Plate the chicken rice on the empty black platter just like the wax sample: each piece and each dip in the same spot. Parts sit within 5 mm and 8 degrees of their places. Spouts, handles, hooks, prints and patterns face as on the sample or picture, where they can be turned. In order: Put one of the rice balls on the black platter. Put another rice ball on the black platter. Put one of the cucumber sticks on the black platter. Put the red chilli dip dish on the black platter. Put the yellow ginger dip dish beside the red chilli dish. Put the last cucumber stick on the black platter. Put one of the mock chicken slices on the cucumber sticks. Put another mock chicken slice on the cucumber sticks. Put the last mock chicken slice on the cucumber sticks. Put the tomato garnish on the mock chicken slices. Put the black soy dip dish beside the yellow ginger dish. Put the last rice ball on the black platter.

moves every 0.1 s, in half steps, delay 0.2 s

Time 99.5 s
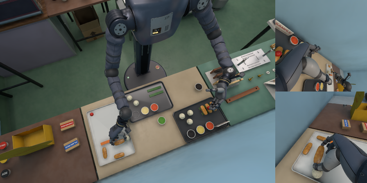C572 R473740244524581446409500458043t515507624i515587625m506544566r491540559l479540553e455718352 L608705303409491460465464586096t515512623i521394624m504394625r487393622l472396602e632707424

R557502578502462499500r499501499l500501499e460504557
R553500575500462500500e458498551
R553500571499462498500e457492545
R552500569499464498500r500501499e458488539
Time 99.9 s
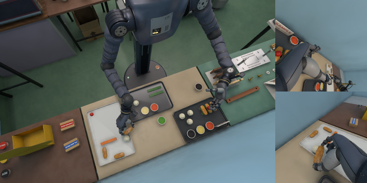C572 R486740262538581456425500434043t515507624i515587625m506545564r490541558l479541552e447720366 L608705303409491460465464586096t515512623i521394624m504394625r487393622l472396602e632707424

R552500569500464500500
R552500569500462500500
R552500569502462499500
R552500569502462499500
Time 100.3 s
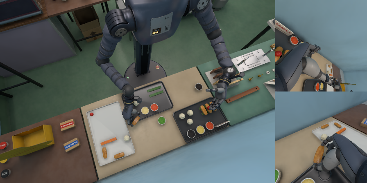C572 R498740278549581468446499416043t515507624i515587625m506545564r490542557l478541552e438718375 L608705303409491460465464586096t515512623i521394624m504394625r487393622l472396602e632707424

R552500569500462500500e463480508
R552500569500464500500e466480502
R553502571500464500500
R555500572502462499500
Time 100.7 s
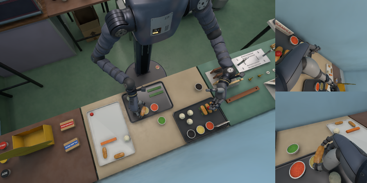C572 R510740294556581483471500404043t515507624i515587625m506545564r490542557l478541552e430714379 L608705303409491460465464586096t515512623i521394624m504394625r487393622l472396602e632707424

R556498573502462499500
R557500575500462500500
R561500577500462500500
R562500579502464499500
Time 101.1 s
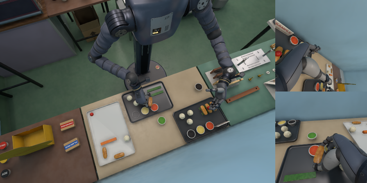C572 R523740311559581500499500400043t515507624i515587625m506545564r490542557l478541552e426711378 L608705303409491460465464586096t515512623i521394624m504394625r487393622l472396602e632707424

R563500581502466499500e512506488
R554512570500470500500e513508490
R537530550499476498500e509506492
R522538529500484500500e503502493
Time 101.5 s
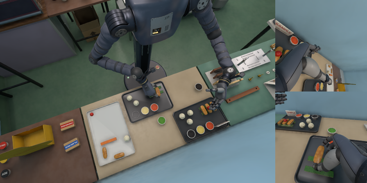C572 R536741329556581515526500403043t515507624i515587625m506545564r490542557l478541552e428712377 L608705303409491460465464586096t515512623i521394624m504394625r487393622l472396602e632707424

R507534512500490500500e500498496
R501522502
hold
hold
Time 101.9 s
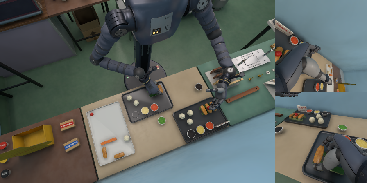C572 R540748335555581521536500407043t515507624i515587625m506545564r490542557l478541552e429713375 L608705303409491460465464586096t515512623i521394624m504394625r487393622l472396602e632707424

R500500500
hold
R500502500
R501508502
R499512503
R499510503
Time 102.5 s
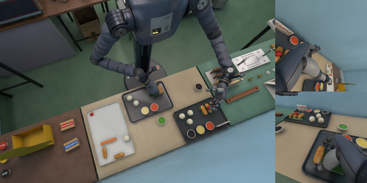C572 R540749334555581521536500407043t515507624i515587625m506545564r490542557l478541552e429713376 L608705303409491460465464586096t515512623i521394624m504394625r487393622l472396602e632707424

hold
R500502500
hold
Rt499508500i501492500
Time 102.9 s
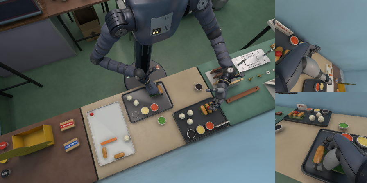C572 R540751335555581521536500407043t515507624i515587625m506545564r490542557l478541552e429713376 L608705303409491460465464586096t515512623i521394624m504394625r487393622l472396602e632707424

R500500500500498500500
hold
hold
Rt500504500i500496500
R500498500t501500500i499500500
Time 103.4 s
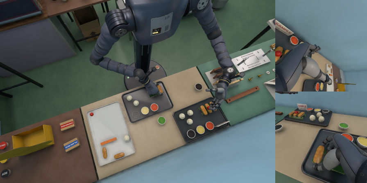C572 R540751335554581522537500407044t515507624i515587625m506545564r490542557l478541552e429713376 L608705303409491460465464586096t515512623i521394624m504394625r487393622l472396602e632707424

Rt500498500i500502500
R500498500t500497500i500503500
R500492500t500496500i501504500
R500484500t500495500i500505500m500499502r500500502l500500502
R500474500m500499505l501498503
R500466500m500500506r500499506l501498503
R500476500m500500506r500500504l500499502
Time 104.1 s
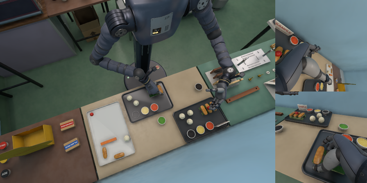C572 R540749335555581521537500407051t515502624i515592625m506545564r490542558l478541552e429713375 L608705303409491460465464586096t515512623i521394624m504394625r487393622l472396602e632707424

Rm500500505r500500504l500500502
Rr500500502l500500502
Rm500500502r500500502
R498498497t500505500i500495500r500499502l500499503
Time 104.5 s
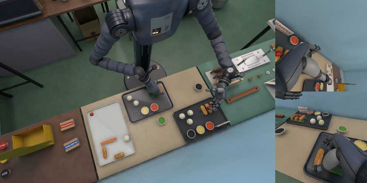C572 R540744335554581522537500407053t515500624i515594625m506544572r490541563l478540556e429712374 L608705303409491460465464586096t515512623i521394624m504394625r487393622l472396602e632707424

R485492483500502500500t500512500i500487500r500499502
R469486465500506500500t500512500i500487500
R449488447501514502500t500512500i500487500
R435492432501524502500t500510500i500495500
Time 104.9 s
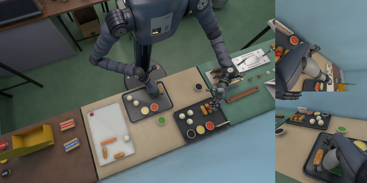C572 R539744333555581521536500407046t515505624i515588625m506544574r490540566l478539559e428712374 L608705303409491460465464586096t515512623i521394624m504394625r487393622l472396602e632707424

R429494426501530502500t500503500i500495500e468474501
R429496426501532502500t500502500i500497500
R430498428501534502500t500498500i500499500
R431500429501536502500t500504500i500496500m500500499r500500499l501501499
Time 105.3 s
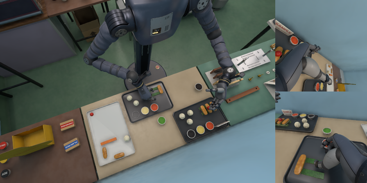C572 R526742319557581513521501402028t515518624i515577625m506544574r490540566l478539559e420706372 L608705303409491460465464586096t515512623i521394624m504394625r487393622l472396602e632707424

R434500430501538502500t500503500i500499500m500500501r499500500l501500500
R438500432502538503500t500504500i500496500m500499500r500500499
R439500434500536504500t500501500i500501500m500500501r500500501e510508501
R440500436499536503500e511510498
